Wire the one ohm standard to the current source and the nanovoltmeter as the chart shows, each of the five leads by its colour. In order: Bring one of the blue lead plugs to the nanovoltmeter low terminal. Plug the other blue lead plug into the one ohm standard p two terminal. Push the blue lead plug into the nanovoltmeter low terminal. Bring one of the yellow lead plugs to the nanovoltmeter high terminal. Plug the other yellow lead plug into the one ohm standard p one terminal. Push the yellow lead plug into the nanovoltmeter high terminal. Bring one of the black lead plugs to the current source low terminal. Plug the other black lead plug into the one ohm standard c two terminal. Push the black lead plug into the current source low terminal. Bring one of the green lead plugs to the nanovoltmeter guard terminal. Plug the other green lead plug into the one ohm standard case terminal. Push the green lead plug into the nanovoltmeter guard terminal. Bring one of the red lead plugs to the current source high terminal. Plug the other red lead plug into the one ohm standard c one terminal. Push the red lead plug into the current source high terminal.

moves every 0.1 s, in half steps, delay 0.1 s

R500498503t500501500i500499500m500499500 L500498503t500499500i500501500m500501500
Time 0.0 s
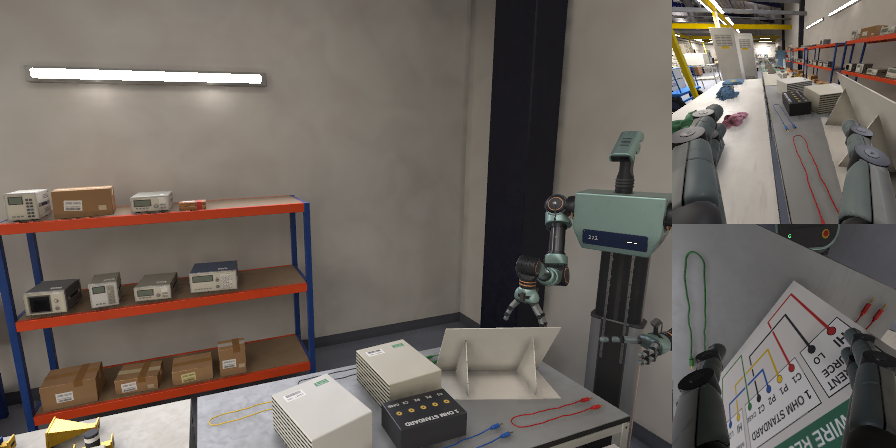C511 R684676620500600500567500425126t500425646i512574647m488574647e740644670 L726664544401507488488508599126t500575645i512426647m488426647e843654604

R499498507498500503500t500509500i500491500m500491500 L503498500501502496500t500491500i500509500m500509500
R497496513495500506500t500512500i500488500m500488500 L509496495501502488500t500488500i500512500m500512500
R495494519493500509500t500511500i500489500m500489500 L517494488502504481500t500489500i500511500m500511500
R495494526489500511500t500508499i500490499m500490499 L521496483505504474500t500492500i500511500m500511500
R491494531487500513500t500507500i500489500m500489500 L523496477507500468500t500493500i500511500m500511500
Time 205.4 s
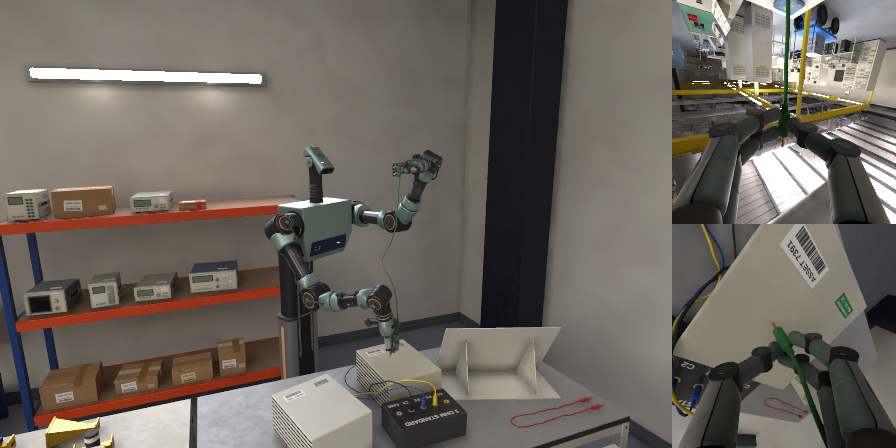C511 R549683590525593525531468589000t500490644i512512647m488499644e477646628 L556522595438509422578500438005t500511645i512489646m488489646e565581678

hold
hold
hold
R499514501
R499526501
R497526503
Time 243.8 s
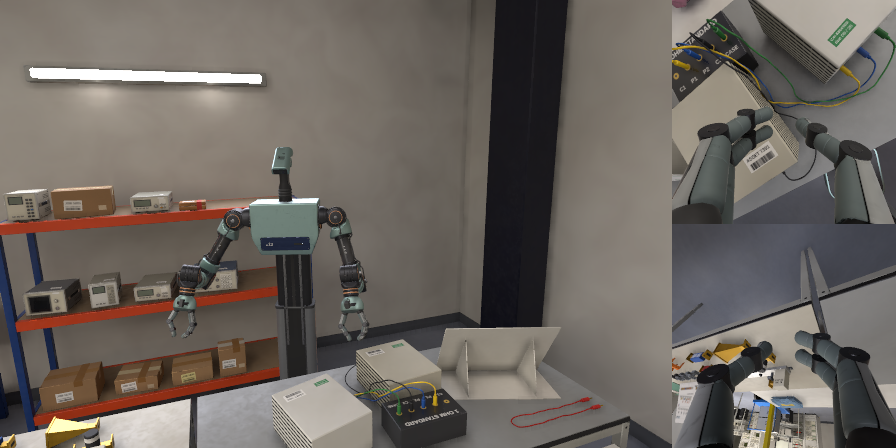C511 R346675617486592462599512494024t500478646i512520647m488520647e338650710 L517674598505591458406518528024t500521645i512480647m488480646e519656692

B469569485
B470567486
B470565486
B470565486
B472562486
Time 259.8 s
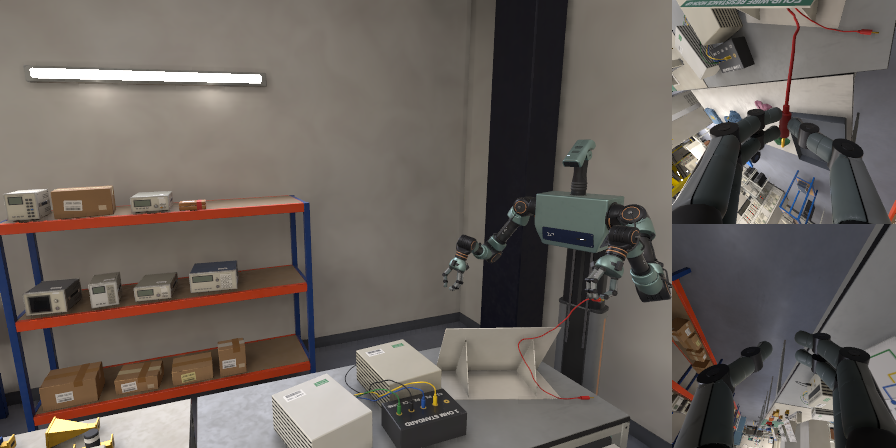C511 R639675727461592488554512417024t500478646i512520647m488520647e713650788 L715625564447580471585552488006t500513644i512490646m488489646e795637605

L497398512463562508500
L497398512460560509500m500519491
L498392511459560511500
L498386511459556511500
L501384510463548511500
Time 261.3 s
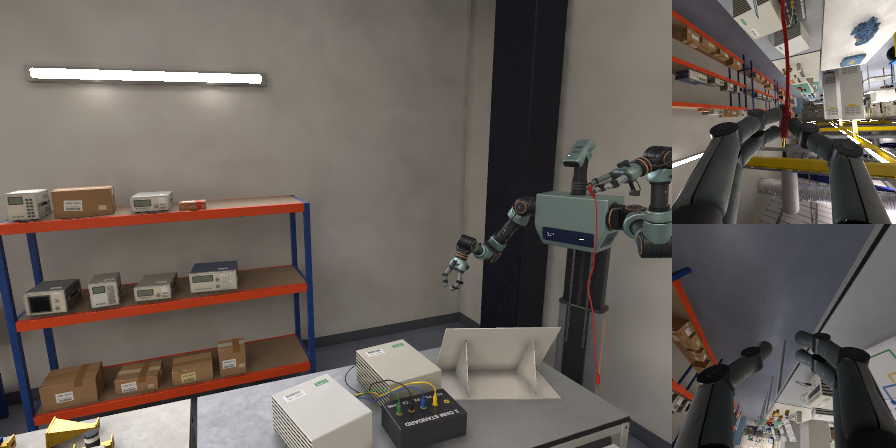C511 R639675727461591488554512417024t500478646i512520647m488520647e713650788 L708535571409541495499486401006t500513644i512490646m488490646e778590588

L481380517477504515500
L476384516476502516500
L471386522477502519500
L467394529479502520500
L463404539482504519500
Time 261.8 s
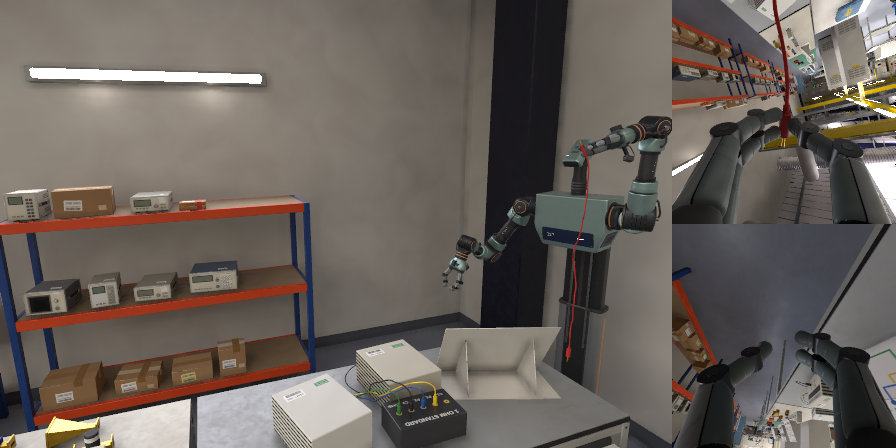C511 R639675727461592488554512417024t500478646i512520647m488520647e713650788 L701504576404526492498465406006t500513644i512490646m488490646e767567596

L461416547485506517500
L458428554491508515500t500478489i500520490m500519490
L457436561495508516500
L458448563497508512500
L458458568501510510500
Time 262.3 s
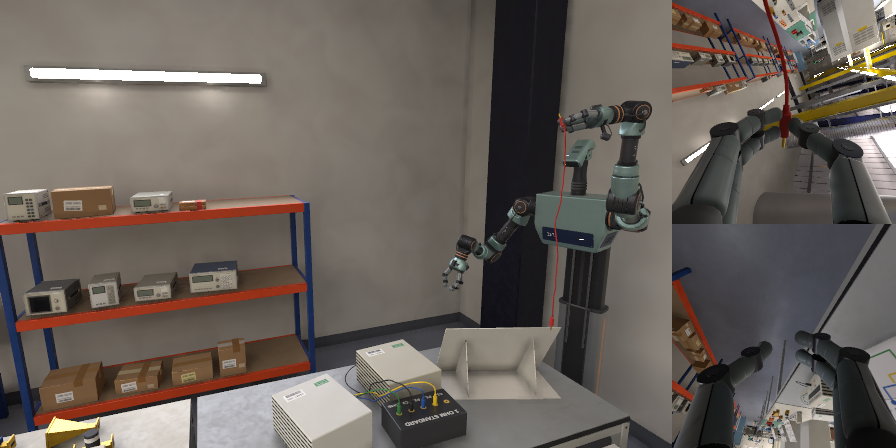C511 R639675727461592488554512417024t500478646i512520647m488520647e713650788 L688483590401512497497456410006t500513644i512490646m488490646e760554607

L459466573505510508500
R504496498 L458474580507512504500
R506490485495498497500 L454486589511514502500
R512484468490496497500 L454500594516516500500
R519476448485496494500 L452514597522518499500
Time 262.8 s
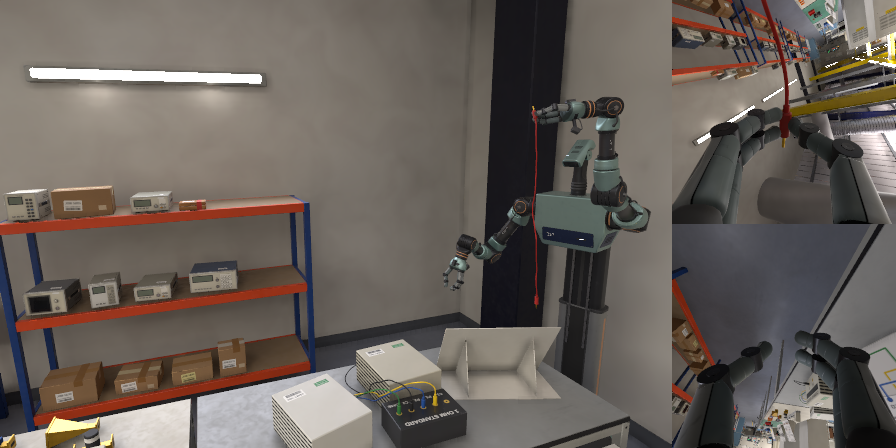C511 R640674725463592486555510417024t500478646i512520647m488520647e713650787 L675477611401508509489462408006t500513644i512490646m488490646e753548618

R523468434482494492500 L454526598524520495500
R524466428480492491500 L458532591524520495500
R525466426478492490500 L465530579522518494500
R524466428479492488500 L474526564517516494500
R524464428481492489500 L478524557515514495500
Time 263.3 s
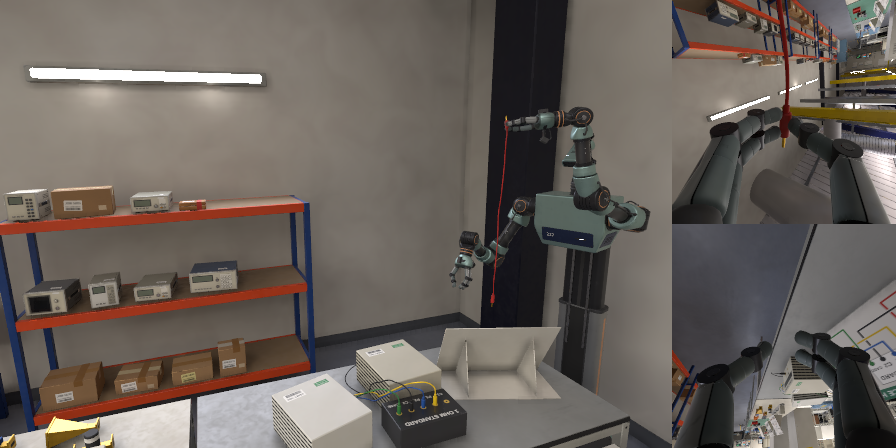C511 R646667706472590468560490421024t500478646i512520647m488520647e712653775 L663484635404508527472482406006t500513644i512490646m488490646e745554628

R525466431480492491500 L481524547512512495500
R526466429480492491500 L482526545512512495500
R525468431480492491500 L481528547512512495500
R523466430480492491500 L480530546512512495500
R520472442485494491500 L485524537510510494500
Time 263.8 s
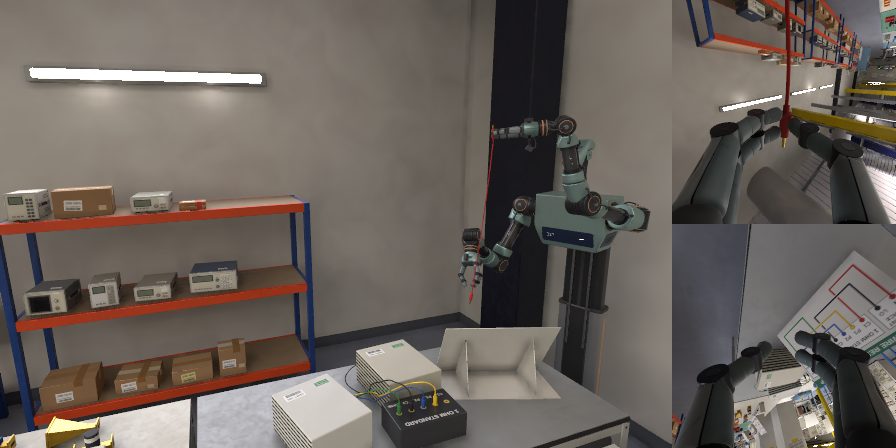C511 R652658687484585450564471429024t500478646i512520647m488520647e711655759 L656492649408509539461495408006t500513644i512490646m488490646e740559634

R516480458488494493500 L491516527508506495500
R512486477 L498508515
L503500506
hold
hold
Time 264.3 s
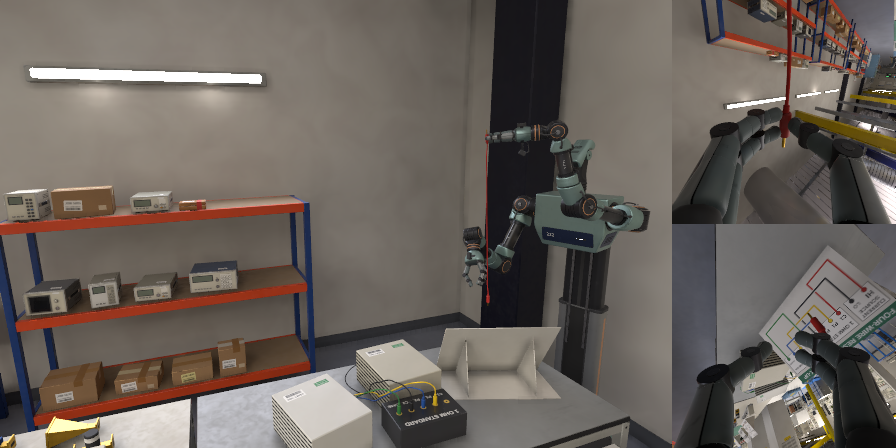C511 R654654679489582444565463433024t500478646i512520647m488520647e711654751 L653495654410509542457500410006t500513644i512490646m488490646e738562637

hold
hold
R500500500 L505500499
R500500500 L508498498
L507498500
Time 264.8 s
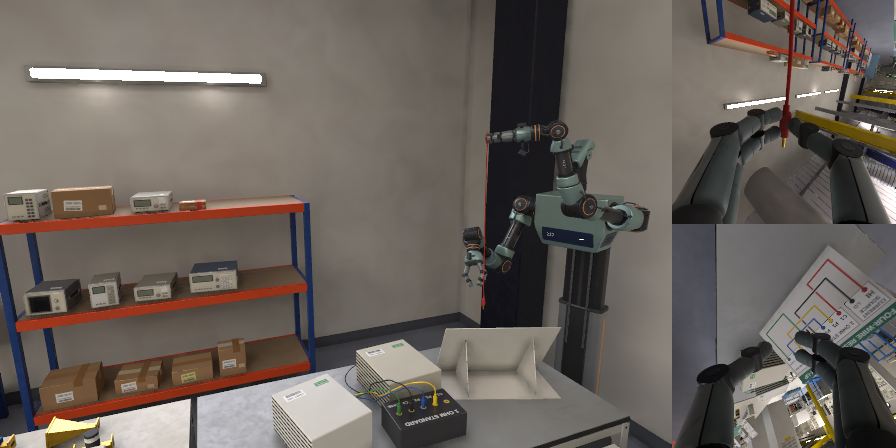C511 R654655679489582444565463433024t500478646i512520647m488520647e711654751 L654495654410509542457500410006t500513644i512490646m488490646e738562637

hold
hold
R502498501
B500499500
B499495504
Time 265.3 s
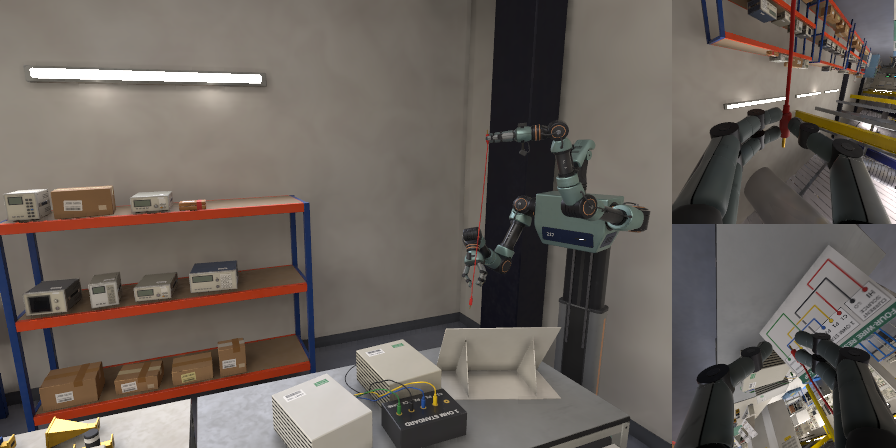C511 R654655679489582444565463433024t500478646i512520647m488520647e711654751 L654495654410509542457500410006t500513644i512490646m488490646e738562637

B496486512
B494475520
B492465528
B491456536
L496498517500500500500 B489449542
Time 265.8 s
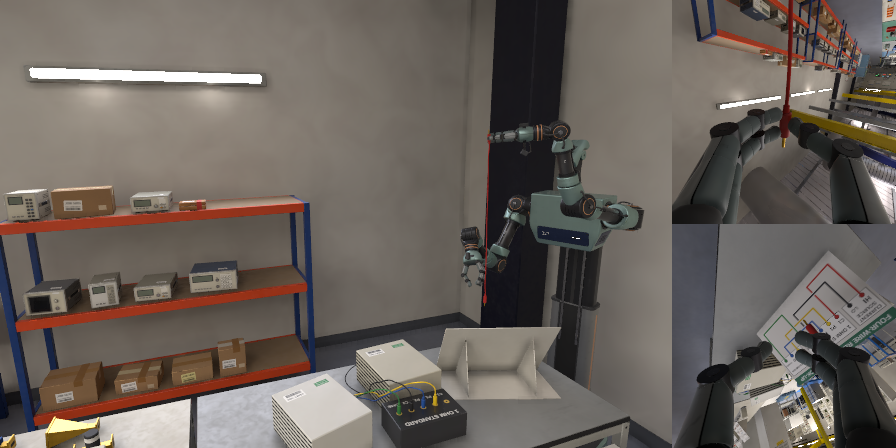C511 R653654680492582444569464438024t500478646i512520647m488520647e706654756 L655495654407509536464500407006t500513644i512490646m488490646e739562643

B488443546
B487438551
B487434555
B487434554
B487434554
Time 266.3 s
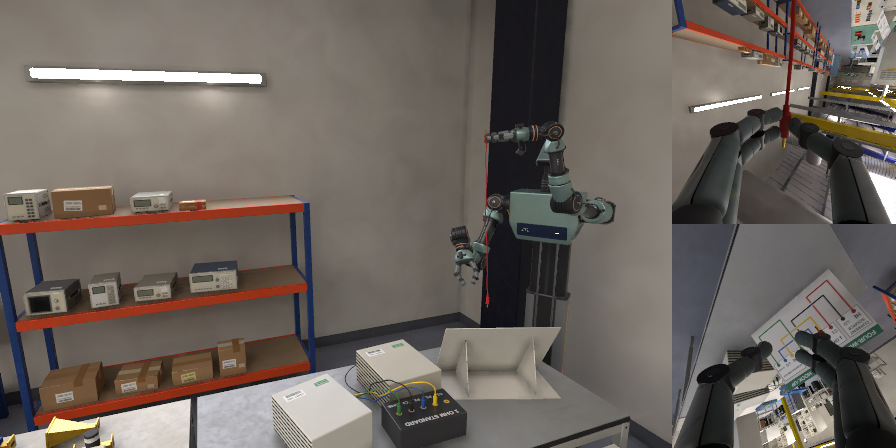C511 R648655685503582443580463452024t500478646i512520647m488520647e687654768 L655495661402509518482500402006t500513644i512490646m488490646e740562663

B487435554
B487440550
B488444546
B489449542
B491457535
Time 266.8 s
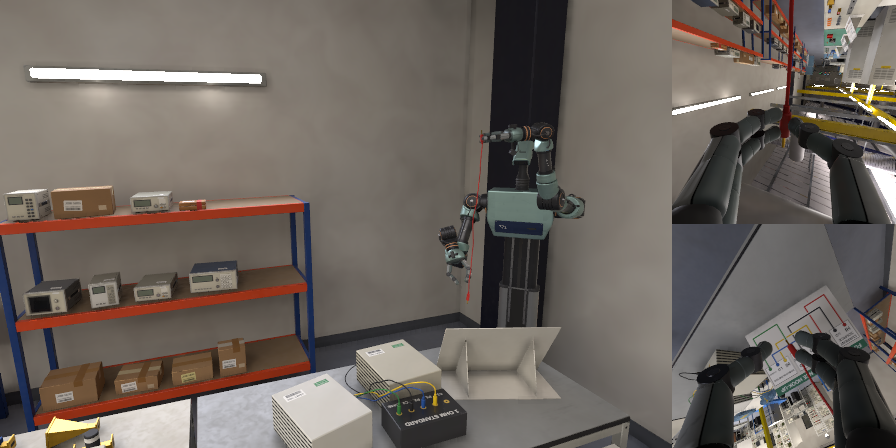C511 R642655689514582445587463468024t500478646i512520647m488520647e665654778 L653495667400509499501500400006t500513644i512490646m488490646e737562685

R504498500 B493468527
B494476520
B497487511
L512498498 B499495504
B502496503
